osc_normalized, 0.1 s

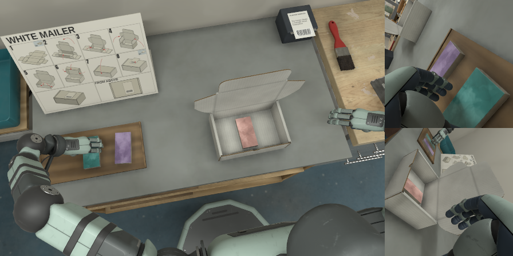R 358 -344 181, 33 16 -93, 35 89 27, 67, tips 12 -1 105, 18 79 105, 3 79 106, -10 80 102. L 467 448 44, 13 0 -99, 4 100 1, 64, tips 13 -2 105, 18 -78 106, 3 -80 105, -11 -80 102. Base. Camera 170 144 1006, 30 -6 -95, -20 -98 -1

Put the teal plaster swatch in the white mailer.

[0.000, 0.000, 0.000, 0.000, 0.000, 0.000, -0.67, 0.000, 0.000, 0.000, 0.000, 0.000, 0.000, 0.000, 0.000, 0.000, 0.000, 0.000, 0.000, -0.003, 0.000, -0.047, 0.000, 0.000, 0.000, -0.67, 0.003, 0.024, -0.006, 0.000, -0.013, -0.006, 0.000, 0.000, -0.006, 0.000, 0.000, 0.000, 0.000, 0.000, 0.000]
